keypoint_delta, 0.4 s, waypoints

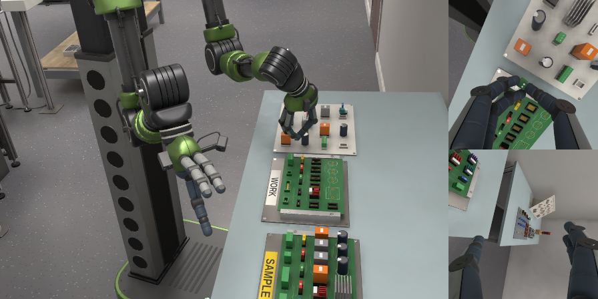R -68 530 635, 36 41 -84, 16 -91 -38, 126, tips 0 -75 146, 12 74 147, -12 74 147. L 147 710 1153, -7 99 12, 97 3 25, 1, tips 0 10 145, 12 -14 147, -12 -2 144. Base. Camera 787, -4 54 84, 100 8 0

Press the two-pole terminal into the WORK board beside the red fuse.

R500500500i500500500m500500500 L473504398495501497504501500t500494498i500510496m500500500
